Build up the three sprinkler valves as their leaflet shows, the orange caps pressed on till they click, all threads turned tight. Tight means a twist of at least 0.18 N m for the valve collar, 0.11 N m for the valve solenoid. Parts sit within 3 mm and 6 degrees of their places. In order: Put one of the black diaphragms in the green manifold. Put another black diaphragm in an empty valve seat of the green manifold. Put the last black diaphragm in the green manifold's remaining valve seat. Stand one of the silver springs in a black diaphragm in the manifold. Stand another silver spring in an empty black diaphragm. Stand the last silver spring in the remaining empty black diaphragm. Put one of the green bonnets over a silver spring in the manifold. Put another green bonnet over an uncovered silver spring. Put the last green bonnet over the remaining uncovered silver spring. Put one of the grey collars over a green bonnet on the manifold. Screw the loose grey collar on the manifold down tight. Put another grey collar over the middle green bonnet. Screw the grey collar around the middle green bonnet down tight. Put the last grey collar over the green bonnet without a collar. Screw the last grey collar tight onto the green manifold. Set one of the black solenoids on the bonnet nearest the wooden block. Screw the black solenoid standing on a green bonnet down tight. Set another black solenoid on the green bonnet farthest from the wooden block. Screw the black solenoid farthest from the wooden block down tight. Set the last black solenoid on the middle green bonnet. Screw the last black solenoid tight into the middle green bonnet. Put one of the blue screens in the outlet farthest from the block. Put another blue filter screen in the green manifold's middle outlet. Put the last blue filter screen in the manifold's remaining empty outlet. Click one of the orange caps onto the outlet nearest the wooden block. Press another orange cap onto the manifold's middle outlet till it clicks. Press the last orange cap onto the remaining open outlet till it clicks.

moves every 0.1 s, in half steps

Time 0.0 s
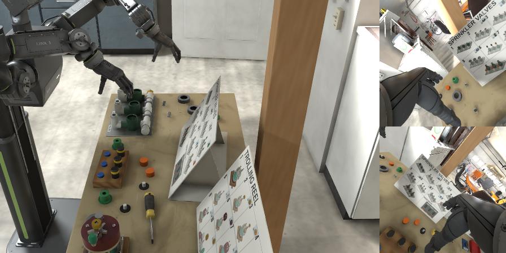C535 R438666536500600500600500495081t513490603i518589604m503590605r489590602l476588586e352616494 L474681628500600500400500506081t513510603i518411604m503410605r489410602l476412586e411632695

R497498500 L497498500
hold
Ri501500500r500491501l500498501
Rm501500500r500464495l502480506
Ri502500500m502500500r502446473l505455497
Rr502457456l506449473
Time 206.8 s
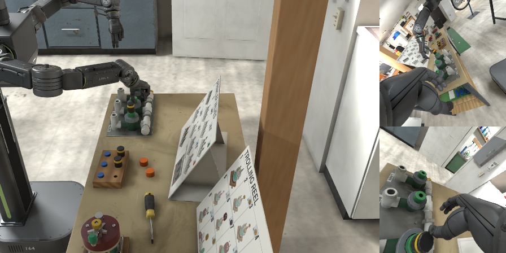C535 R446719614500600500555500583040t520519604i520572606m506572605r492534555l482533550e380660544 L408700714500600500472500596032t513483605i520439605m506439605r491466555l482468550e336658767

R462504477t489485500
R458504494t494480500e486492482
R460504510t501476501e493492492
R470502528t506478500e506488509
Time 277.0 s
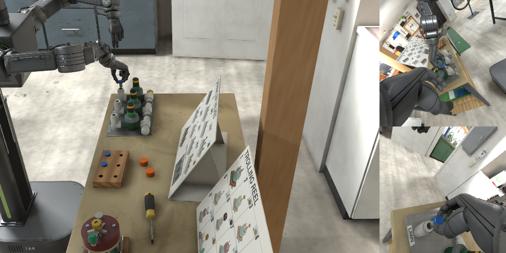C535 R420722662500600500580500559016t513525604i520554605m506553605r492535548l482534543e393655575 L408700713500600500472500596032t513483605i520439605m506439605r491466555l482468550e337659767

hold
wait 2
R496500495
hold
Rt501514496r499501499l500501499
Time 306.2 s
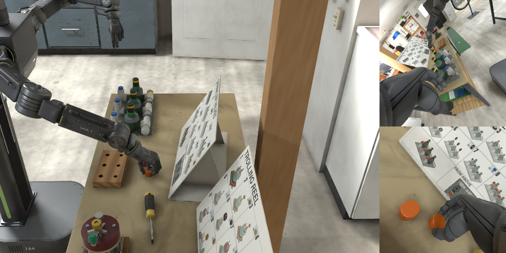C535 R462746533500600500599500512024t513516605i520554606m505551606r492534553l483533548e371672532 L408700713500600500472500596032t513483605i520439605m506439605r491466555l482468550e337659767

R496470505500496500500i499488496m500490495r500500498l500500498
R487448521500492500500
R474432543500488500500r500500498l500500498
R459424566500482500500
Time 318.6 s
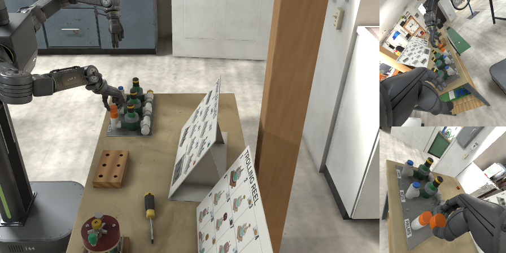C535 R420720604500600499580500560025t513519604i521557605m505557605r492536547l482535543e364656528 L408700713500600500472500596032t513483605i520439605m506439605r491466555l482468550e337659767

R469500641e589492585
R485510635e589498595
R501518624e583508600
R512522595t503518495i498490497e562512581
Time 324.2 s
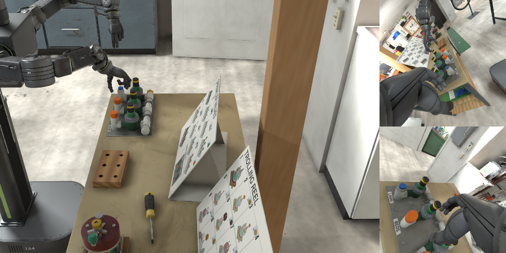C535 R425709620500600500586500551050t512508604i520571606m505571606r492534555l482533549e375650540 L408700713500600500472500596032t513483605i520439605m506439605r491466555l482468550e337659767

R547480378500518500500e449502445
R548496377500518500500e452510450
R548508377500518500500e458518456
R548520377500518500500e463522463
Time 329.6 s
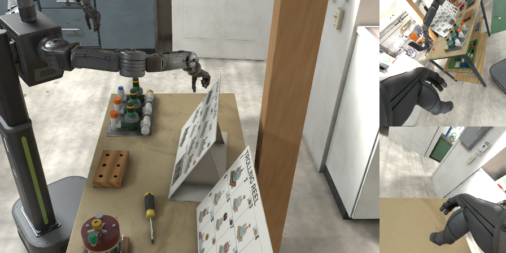C535 R512729655499600501574500568050t512508604i520571606m505571606r492534555l482533550e445665587 L372700764500600500421500561032t513483605i520439605m506439605r491466555l482468550e283659766

R592552439500518497500
R566550457500516497500
R540544472
R518528486
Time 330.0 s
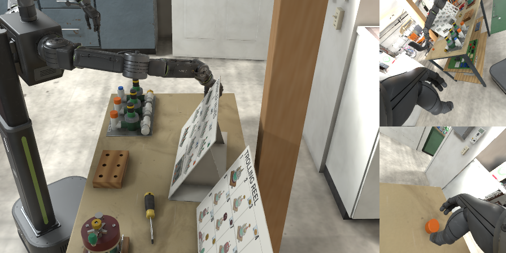C535 R524737648499600500579501561050t512508604i520571606m505571606r492534555l482533550e447671593 L372700764500600500421500561032t513483605i520439605m506439605r491466555l482468550e283658766

R506514492500504497500
hold
hold
hold
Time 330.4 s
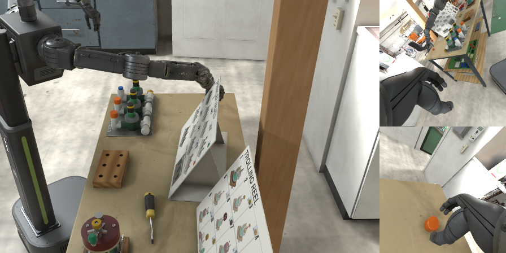C535 R525739647500600500580500560050t512508604i520571606m505571606r492534555l482533550e447672594 L372700764500600500421500561032t513483605i520439605m506439605r491466555l482468550e282658766

hold
R496510502t500505500i500496500m500495500
R495520504
R496534502t500505500i500496500m500494500
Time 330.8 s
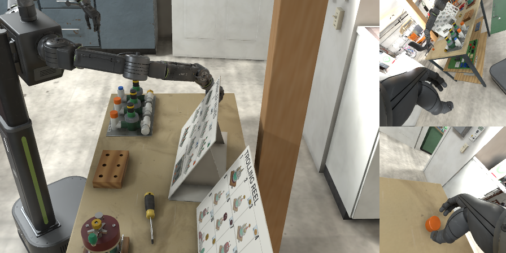C535 R525741647500600500580500560042t513512604i520567606m505567606r492534555l482533550e447673594 L372700764500600500421500561032t513483605i520439605m506439605r491466555l482468550e283658766

R497538500t500504500i500495500m500494500
R497530498t500504500i500495500m500494500
R497516498t500504500i500494500m500494500
Rt500504500i500494500m500494500
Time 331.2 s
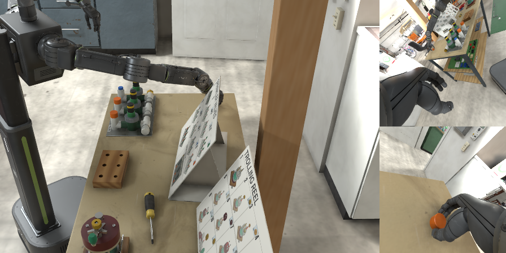C535 R525746647500600500580500560031t513516605i520561606m505559606r492534555l482533550e447675596 L372700764500600500421500561032t513483605i520439605m506439605r491466555l482468550e283658766

R497500500t500504500i500494500m500494500
Rt500504500i500494500m500494500
Rt500501500i500498500m500498499
Rt500508499i500497499m500496498
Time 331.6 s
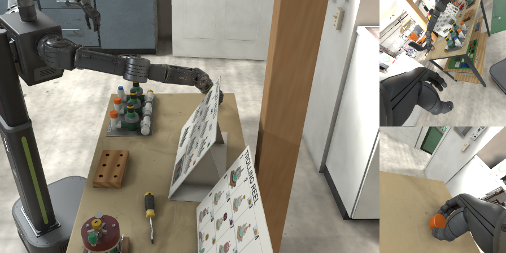C535 R525746647500600500580500560028t513516605i520557606m505556606r492534555l482533550e447676596 L372700764500600500421500561032t513483605i520439605m506439605r491466555l482468550e283658766

Rt501515497i499494498m500494497r500500498l501500498
Rt502520494i499492497m500491496
Rt502519495r500500497
R498496499t501519495i499490498m500490497l501500498
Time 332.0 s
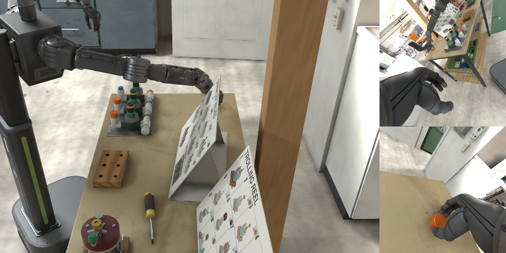C535 R525746647500600500580500560025t513519604i520557605m505555605r492534553l483533548e447676596 L372700764500600500421500561032t513483605i520439605m506439605r491466555l482468550e283658766

R498486499500496500500r500500498
R492472497500490500500r500500498l500500498
R466458492500478500500
R433450486500468500500i498490497m500490496r499500498l500500498
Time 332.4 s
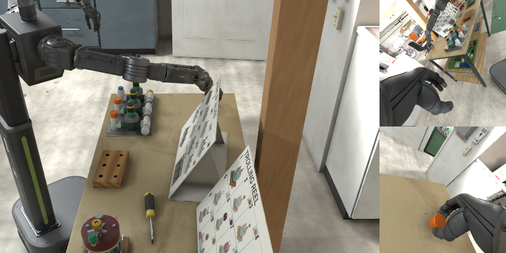C535 R523742647500600500576500565025t513519604i520556606m505555606r492534551l483533546e447674594 L372700764500600500421500561032t513483605i520439605m506439605r491466555l482468550e283658766

R403444483500458500500
R382442485502454501500r500500498l500501498
R371442490500450503500
R368444495500450503500
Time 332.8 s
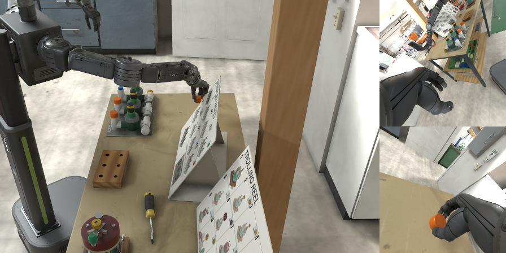C535 R505733645501600500558499582025t513518604i520556606m505555606r492534549l482533544e442669577 L372700764500600500421500561032t513483605i520439605m506439605r491466555l482468550e283658766

R368446497500448503500r500501499l500501499
R367448499500448503500
R364450502500448503500
R363452504500448503500
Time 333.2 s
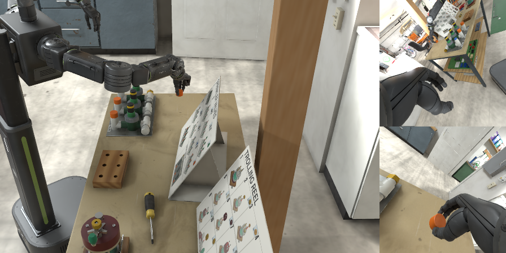C535 R484725645501600500533500594025t513518604i520556606m505555606r492534548l482534543e435667565 L372700764500600500421500561032t513483605i520439605m506439605r491466555l482468550e283658766

R362454505499448502500r499501499l500501500
R364456507499448502500
R364458509500448503500
R363460511500450503500
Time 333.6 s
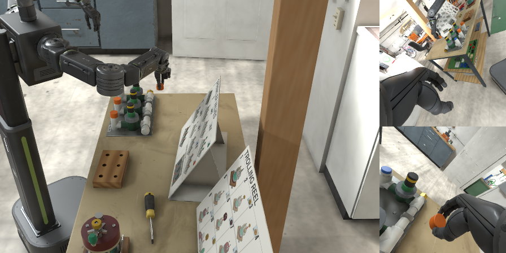C535 R463718646501600500506500600025t513518604i520556606m505555606r491535547l482535543e429667559 L372700764500600500421500561032t513483605i520439605m506439605r491466555l482468550e283658766

R362464515500450503500
R361468517500448503500
R362474523500448503500
R361482527500448503500
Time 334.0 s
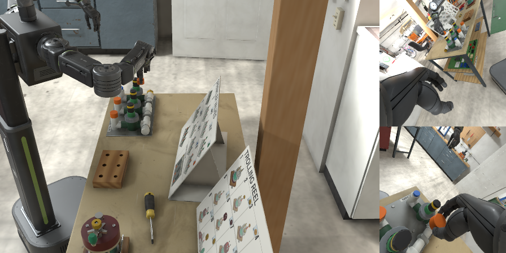C535 R442713650501600500478500598025t513518604i520556606m505555606r491535547l482535543e427666556 L372700764500600500421500561032t513483605i520439605m506439605r491466555l482468550e283658766

R364496534499448502500
R370512541499450502500e538492546 Le503500500
R393538548499452502500e550494564
R419556552500454503500e558498577
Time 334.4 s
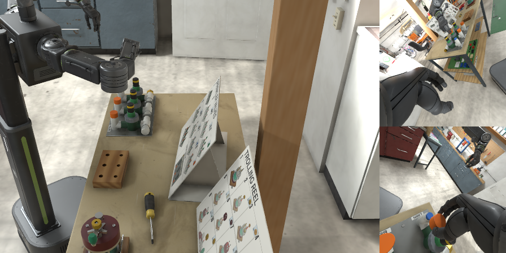C535 R423716656501600500453501588025t513518604i520556606m505555606r491535547l482535543e432666562 L372700764500600500421500561032t513483605i520439605m506439605r491466555l482468550e283658766

R451560546500462503500e550502574
R475550534502474501500
R490532517
R495516506500492500500
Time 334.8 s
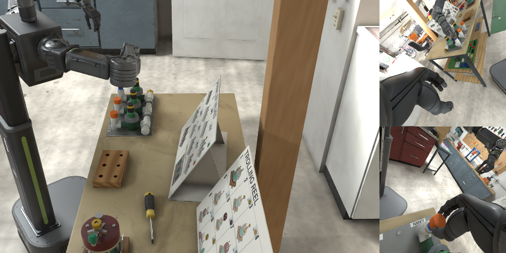C535 R419723662500600500441500581025t513518604i520556606m505555606r491535547l482535543e439666572 L372700764500600500421500561032t513483605i520439605m506439605r491466555l482468550e283659766

hold
R498500499500498500500
hold
hold
hold
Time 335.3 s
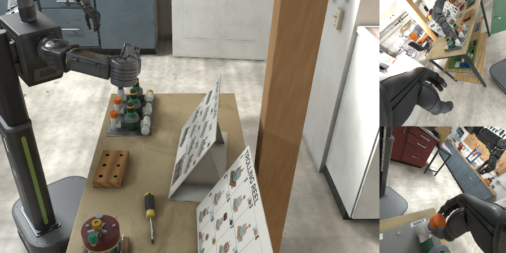C535 R419724662500600500440500580025t513518604i520556606m505555606r491535547l482535543e439666572 L372700764500600500421500561032t513483605i520439605m506439605r491466555l482468550e283659766

Rt502523493i499489496m499488495r500501500
R500500500t503533487i498483494m499483492
R503504500t504535486i498482494m499482492
R503508500t504536485m499482491
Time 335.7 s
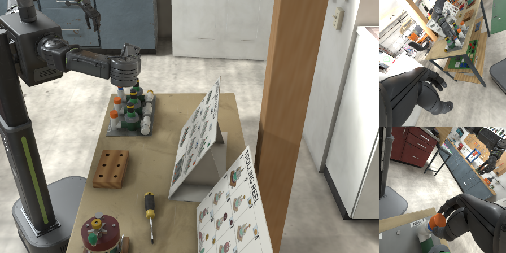C535 R419724662500600500440500580023t513519604i521556605m504554606r491536547l482535543e439666573 L372700764500600500421500561032t513483605i520439605m506439605r491466555l482468550e283659766

R501512498i497482493
R498514499
R498514499
R498514499t503535485i497481493m503484493
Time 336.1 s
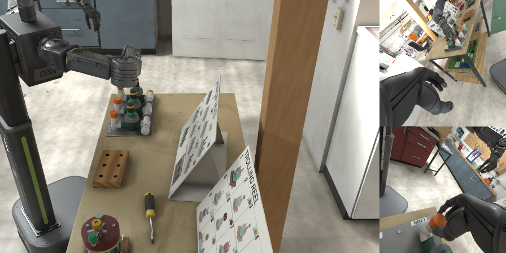C535 R419726662500600500440500580022t513520604i521556605m501553605r491536547l482535543e440667573 L372700764500600500421500561032t513483605i520439605m506439605r491466555l482468550e283659766

R498514499
R498514499
R498514499
R500514497
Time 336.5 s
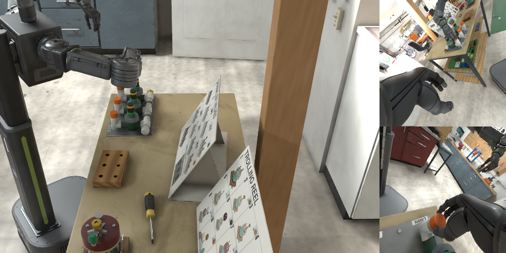C535 R419728662500600500440500580023t512520604i523555605m504554606r491536547l482535543e440668573 L372700764500600500421500561032t513483605i520439605m506439605r491466555l482468550e283659766

R500518497
R498518499
R498514499
R498514499
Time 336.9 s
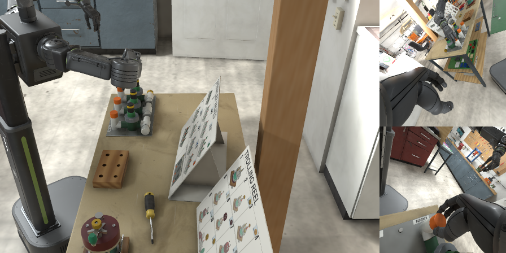C535 R419730662500600500440500580023t511519604i523555605m504554605r491536547l482535543e440668574 L372700764500600500421500561032t513483605i520439605m506439605r491466555l482468550e283659766

Rt506535485i495482493m500483492
hold
hold
R498504499500498500500t504525492i497488496m500489495
R498500499500496500500t501506499i499497499m500497499
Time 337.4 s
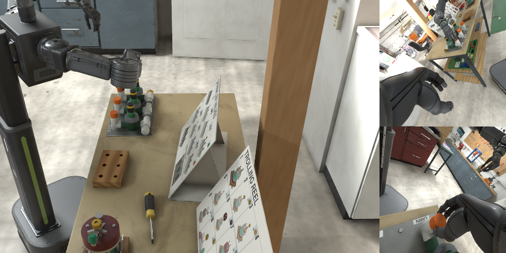C535 R419730662500600500439500580023t512518604i522555605m504553605r491536547l482535543e440668574 L372700764500600500421500561032t513483605i520439605m506439605r491466555l482468550e283659766

Rt500499500i500501500m500501500
R500500500t500499500i501502500m500502500
Rt500499500i501502500m500502500
Rt500499500i500502500m500503500
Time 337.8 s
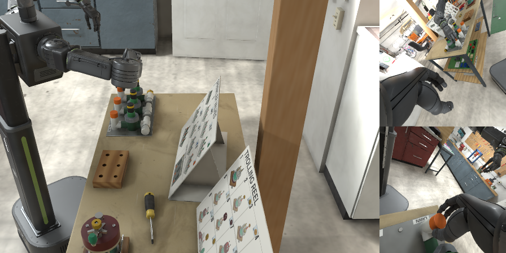C535 R419730662500600500439500579028t512515604i523557605m504556605r491536547l482535543e440668574 L372700764500600500421500561032t513483605i520439605m506439605r491466555l482468550e283659766

R498496499t500496499i499506500m500508500r500500501l500500501
R500492497t501491499i499511500m501513500r500499504l500498504
R501482496t501488500i499515500m501516500r500499503l500499503
R503470492i499513500m501513500r500499505l501498504
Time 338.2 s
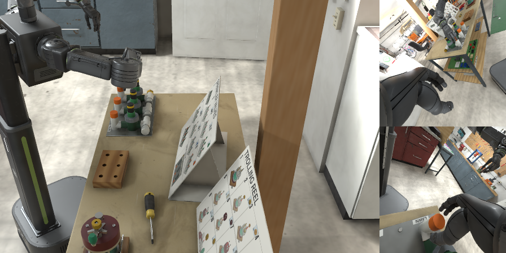C535 R419729662500600500439500579052t512506604i521571605m505571605r491535551l481534546e440668574 L372700764500600500421500561032t513483605i520439605m506439605r491466555l482468550e283659766

R509448484i499508500r500500503l501499503
R516426475500502500500i499503500l501499503
R523408465r500500502
R528398458l500500501
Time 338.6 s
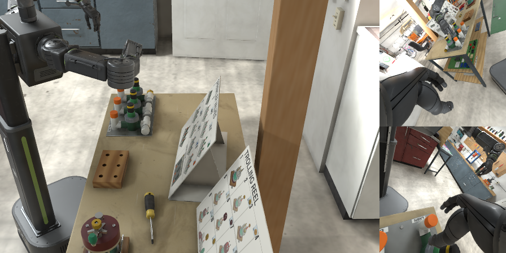C535 R422717658500600500439500579061t513502604i520576605m505576605r491535554l482533549e437666569 L372700764500600500421500561032t513483605i520439605m506439605r491466555l482468550e283659766

R530396455500502500500l500500501
R530404455r500499501
R526430462
R520458470
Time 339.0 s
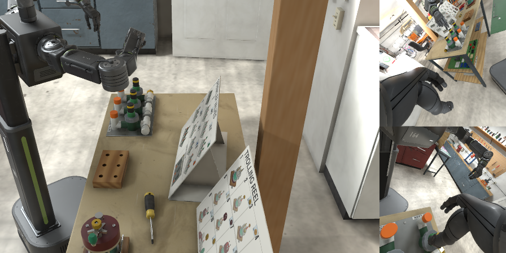C535 R427703652500600501440500580061t513502604i520576605m505576605r492534555l482533550e432664562 L372700764500600500421500561032t513483605i520439605m506439605r491466555l482468550e283659766

R511480481
hold
R501496496
hold
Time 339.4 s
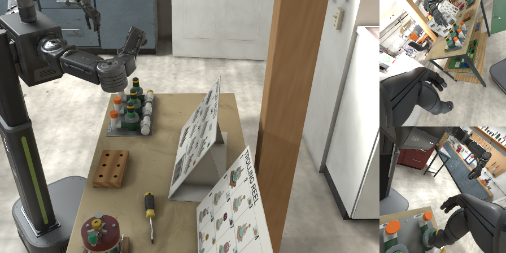C535 R428702650500600500440500580061t513502604i520576605m505576605r492534555l482533550e431664561 L372700764500600500421500561032t513483605i520439605m506439605r491466555l482468550e283659766

hold
hold
hold
hold
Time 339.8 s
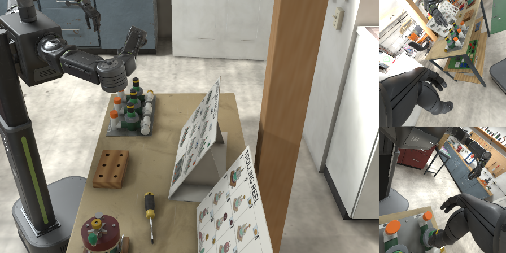C535 R428702650500600500440500580061t513502604i520576605m505576605r492534555l482533550e431664561 L372700764500600500421500561032t513483605i520439605m506439605r491466555l482468550e283659766

hold
hold
hold
hold
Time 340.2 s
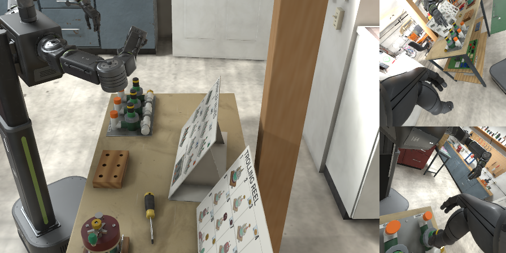C535 R428702650500600500440500580061t513502604i520576605m505576605r492534555l482533550e431664561 L372700764500600500421500561032t513483605i520439605m506439605r491466555l482468550e283659766

done
